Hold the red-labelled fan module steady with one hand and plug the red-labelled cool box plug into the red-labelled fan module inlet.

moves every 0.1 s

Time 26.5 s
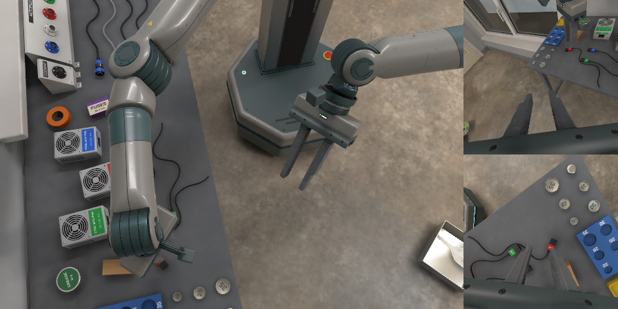C570 R459723271501600501446502416038e452663356 L529692303467571438421515559036e635638366

R495514471498531502500 L477508491500479525500
R497509480499522501500 L484506495500485519500
R499504488499514501500 L490503497500491512500
R500501495
hold
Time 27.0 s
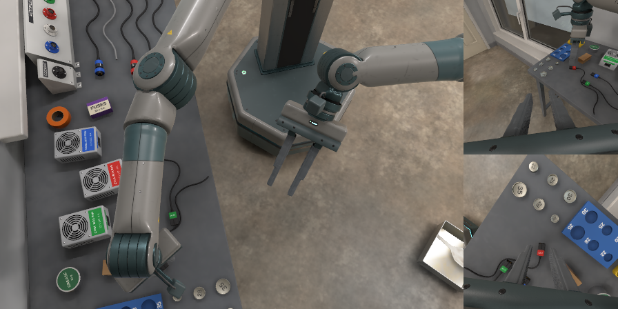C570 R458727263500600501426501432038e465661349 L524694301464564432411497545036e631650365

hold
hold
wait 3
R501498503 L502498503
hold
hold
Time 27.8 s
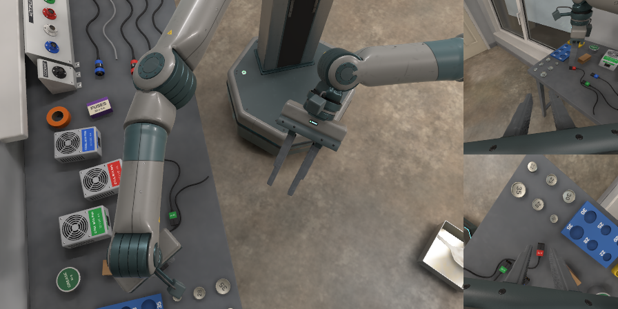C570 R458727263500600500426500432038e465661349 L524694301463564432411497545036e632650365

hold
hold
R501501503
R501505503
R502513502
R502519501499499500500
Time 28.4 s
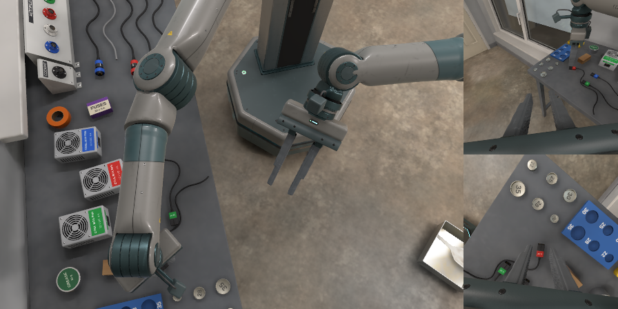C570 R458730263500600500426500432038e465662349 L524694301463564432411497545036e632650365

R502524501
R501525501
R502521502
R502515502
hold
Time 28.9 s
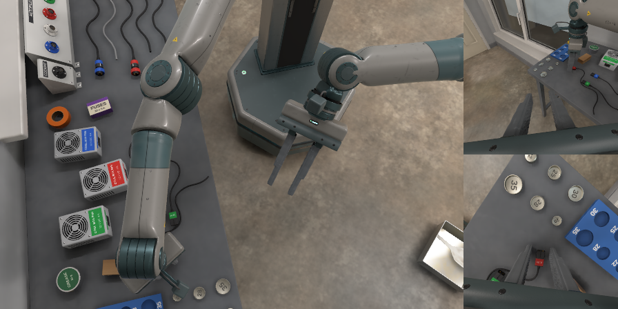C570 R458738263500600500427500432038e468666348 L524694301463564432411497545036e632650365

hold
hold
R501499503500500500462
hold
hold
